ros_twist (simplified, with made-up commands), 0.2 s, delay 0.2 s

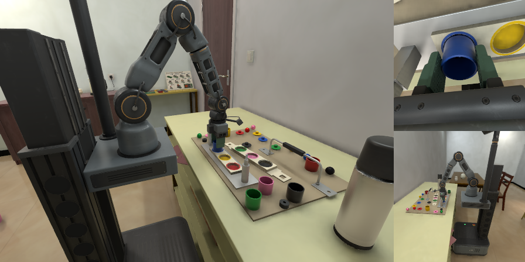R 402 46 822, 0 0 -100, 0 -100 0, 45. Base. Camera 90 -632 1181, 28 89 -37, 95 -31 -4

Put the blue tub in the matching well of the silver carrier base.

twist: {linear: {x: 0.001, y: 0.000, z: -0.027}, angular: {x: 0.00, y: 0.00, z: 0.00}}
gripper: {position: 0.055}
cmd_vel: {linear: {x: 0.000, y: 0.000}, angular: {z: 0.00}}
